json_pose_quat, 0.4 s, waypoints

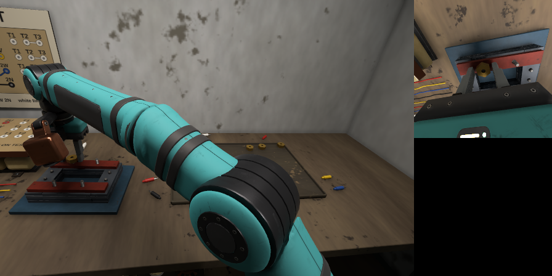R 538 838 77, 0 0 -100, 22 -97 0, 40. Camera 53 405 465, 87 6 -48, 11 -99 7
{"arm": {"position": [0.538, 0.838, 0.077], "rotation": [0.001, 0.994, 0.113, 0.002], "gripper": 0.040}}

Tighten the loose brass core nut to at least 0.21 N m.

{"arm": {"position": [0.538, 0.838, 0.078], "rotation": [0.001, 0.994, 0.113, 0.001], "gripper": 0.000}}
